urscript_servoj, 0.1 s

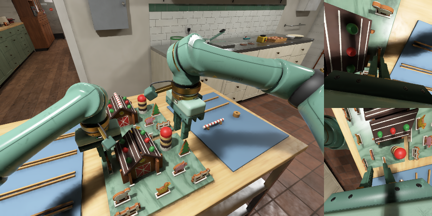R joints 104 53 -77 118 144 -128 22, 440 -227 180, 1 0 -100, 100 -1 1, 29. L joints 86 4 -71 78 119 -131 -64, 524 -13 86, 0 0 -100, 0 100 0, 6. Torso joints 264. Base. Head -26 34. Camera 177 -39 477, 74 -36 -56, -44 -90 0
servoj([1.8195, 0.9179, -1.3526, 2.0509, 2.5196, -2.2309, 0.3837]) # right
rq_move(189) # right
servoj([1.5074, 0.0782, -1.2336, 1.3539, 2.0747, -2.2866, -1.1209]) # left
rq_move(241) # left
set_torso([0.264])
set_base([0.000, 0.000, 0.0000])
set_head([-0.4513, 0.5993])

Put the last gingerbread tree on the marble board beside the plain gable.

servoj([1.4974, 0.0892, -1.2318, 1.3741, 2.0602, -2.2791, -1.1206]) # left
set_base([0.000, 0.000, 0.0005])
set_head([-0.4492, 0.5998])
